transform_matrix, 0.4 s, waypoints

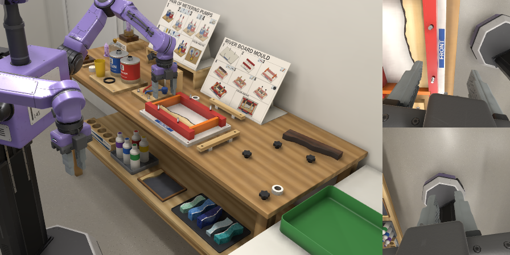R 451 -329 265, 0 0 -100, -39 -92 0, 26. L 451 331 188, 1 -1 -100, -66 -75 0, 70. Base. Camera 1021 -1126 958, -25 82 -51, 95 32 4
right matrix: 0.919 -0.393 0.004 0.451 -0.393 -0.920 -0.002 -0.329 0.005 0.001 -1.000 0.265; gripper: 0.026
left matrix: 0.753 -0.658 0.006 0.451 -0.658 -0.753 -0.006 0.331 0.008 0.001 -1.000 0.188; gripper: 0.070
base: 0.000 0.000 0.000

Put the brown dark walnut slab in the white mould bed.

right matrix: 0.919 -0.393 -0.001 0.455 -0.393 -0.919 -0.001 -0.331 -0.001 0.002 -1.000 0.262
left matrix: 0.753 -0.658 0.001 0.455 -0.658 -0.753 -0.005 0.330 0.004 0.003 -1.000 0.187
base: 0.078 -0.001 -0.028
